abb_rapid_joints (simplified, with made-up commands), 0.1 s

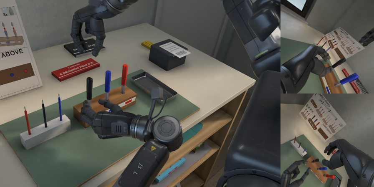R joints 137 23 -100 98 89 -80 75, 522 -37 1049, 0 0 -100, 100 1 0, 22, tips 15 28 124, 24 65 125, 6 66 125, -10 40 66, -21 39 60. L joints 51 10 -74 124 -40 -108 147, 483 -15 903, 86 -47 -20, -48 -88 0, 25, tips 15 -27 124, 24 -67 125, 7 -67 125, -10 -40 66, -21 -39 60. Torso joints 174. Base. Camera 136 432 1376, 35 -72 -60, -85 -51 12
T_ROB_R: MoveAbsJ [137.5,23.4,-100.1,98.2,88.9,-79.9,74.6], v10, fine, tool0;
T_ROB_R: g_MoveTo 22.1;
T_ROB_R: Set_thumb [15.1,28.4,124.5];
T_ROB_R: Set_index [24.1,65.3,125.0];
T_ROB_R: Set_middle [6.4,65.7,125.3];
T_ROB_R: Set_ring [-9.9,40.3,66.2];
T_ROB_R: Set_little [-21.3,39.0,59.7];
T_ROB_L: MoveAbsJ [50.7,9.9,-73.9,124.1,-40.4,-107.7,146.5], v10, fine, tool0;
T_ROB_L: g_MoveTo 24.7;
T_ROB_L: Set_thumb [15.1,-26.8,124.3];
T_ROB_L: Set_index [23.9,-66.5,124.9];
T_ROB_L: Set_middle [6.8,-66.5,125.4];
T_ROB_L: Set_ring [-9.7,-39.9,66.0];
T_ROB_L: Set_little [-21.0,-38.8,59.7];
Set_torso [174.1];
Set_base [0.0,0.0,0.0];

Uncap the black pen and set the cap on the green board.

T_ROB_R: MoveAbsJ [134.2,24.1,-101.9,102.2,84.5,-77.6,78.7], v200, fine, tool0;
T_ROB_R: Set_thumb [15.2,28.1,124.5];
T_ROB_R: Set_index [24.1,65.6,125.5];
T_ROB_R: Set_middle [6.4,65.9,125.4];
T_ROB_R: Set_ring [-9.7,40.1,65.6];
T_ROB_R: Set_little [-21.5,38.9,59.2];
T_ROB_L: g_MoveTo 25.1;
T_ROB_L: Set_thumb [15.3,-26.9,124.3];
T_ROB_L: Set_index [23.9,-67.2,125.1];
T_ROB_L: Set_ring [-9.7,-40.2,66.3];
T_ROB_L: Set_little [-21.5,-39.2,59.3];
Set_base [0.0,-0.1,0.0];
